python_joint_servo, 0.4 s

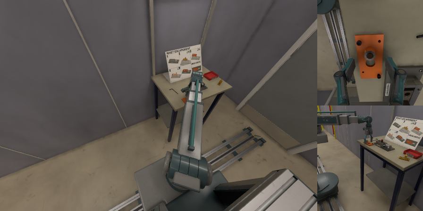R joints 41 94 70 70 0 -94 -131, 502 -392 874, 0 0 -100, 100 1 0, 69. Torso joints 573. Base. Camera 25 137 1558, 58 -27 -77, -43 -90 0
arm.servo_j([0.716, 1.634, 0.070, 0.070, 0.005, -1.632, -2.294])
arm.gripper.move(0.069)
torso.move(0.573)
base.move(0.000, 0.000, 0.000)

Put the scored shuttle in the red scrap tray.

arm.servo_j([0.722, 1.749, 0.083, 0.083, 0.005, -1.746, -2.300])
